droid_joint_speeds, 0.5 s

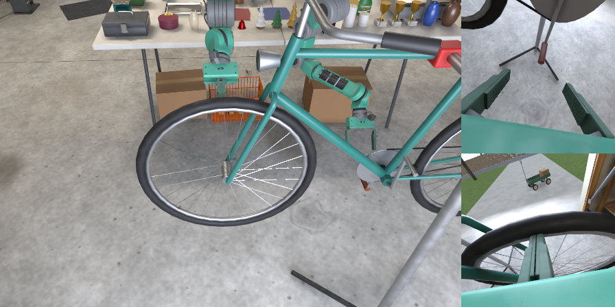R joints 3 -13 64 92 30 -92 26, 588 -257 1046, 91 -1 -41, -1 -100 0, 0. L joints 32 -45 24 114 45 -66 -22, 371 365 625, 70 0 -72, 0 -100 0, 104. Torso joints 115. Base. Camera 1510 -285 1700, -73 4 -69, 6 100 0

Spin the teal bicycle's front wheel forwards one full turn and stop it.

[0.57, 0.09, -0.05, -0.22, 0.53, -0.02, -0.39, 1.00, 0.00, 0.00, 0.00, 0.00, 0.00, 0.00, 0.00, 0.00, 0.000, 0.000, 0.000, 0.000]
